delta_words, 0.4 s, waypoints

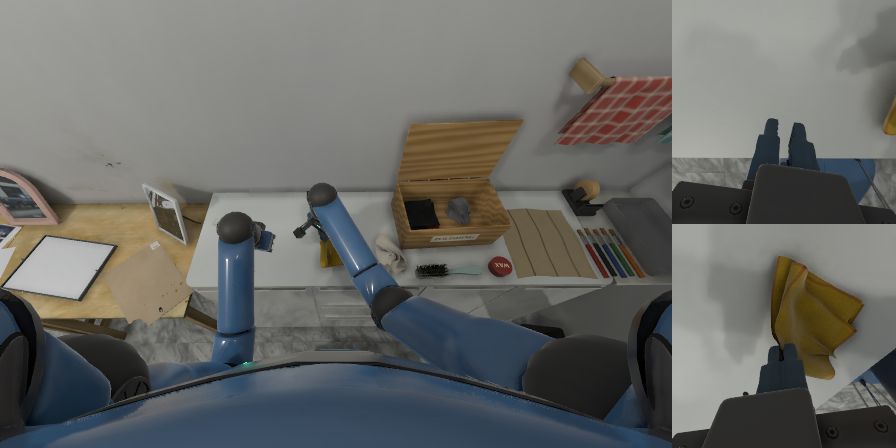R -36 748 419, 0 100 4, 77 3 -63, 3. L -217 692 357, 0 95 31, 98 5 -17, 14. Base. Head 0 58. Camera 832, 0 85 53, 100 0 0

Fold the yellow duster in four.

R right 15 up 37 near 11 tipaway 4 cw 1 tipleft 1 open 1 L right 0 B500500500
